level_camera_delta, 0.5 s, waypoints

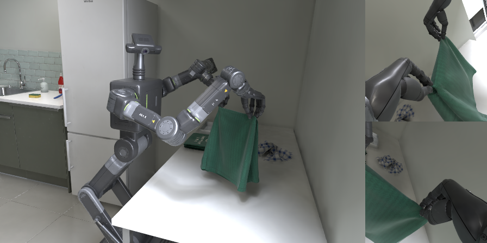R 301 251 1076, 21 97 15, 78 -26 57, 0, tips 13 35 124, 21 50 125, 3 51 127, -13 47 121, -28 49 109. L 200 250 1257, 22 97 -14, -83 26 50, 0, tips 14 -38 125, 22 -49 125, 8 -51 125, -13 -47 122, -28 -49 109. Base. Camera 1450, 1 26 96, 100 -4 0

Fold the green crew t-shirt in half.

R500500500500527500499t508541478i497476488m503485491r500500501l500500500 L557500521500524499500t507459477i496524488m497512494r500500500l500499500
